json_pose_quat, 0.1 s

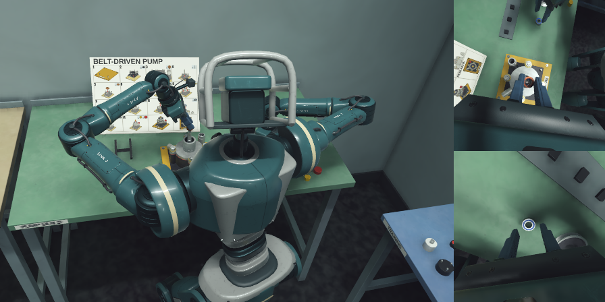R 290 -329 47, 0 0 -100, 43 -90 0, 43. L 396 -61 199, -17 -47 -87, -94 34 0, 20. Base. Camera -550 465 1082, 59 -44 -68, -54 -84 7
{"right": {"position": [0.290, -0.329, 0.047], "rotation": [0.002, 0.976, 0.218, -0.001], "gripper": 0.043}, "left": {"position": [0.396, -0.061, 0.199], "rotation": [0.210, 0.556, -0.791, 0.149], "gripper": 0.020}, "base": [0.000, 0.000, 0.000]}

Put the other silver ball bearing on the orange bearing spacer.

{"right": {"position": [0.290, -0.328, 0.044]}, "left": {"position": [0.397, -0.061, 0.199], "gripper": 0.011}}
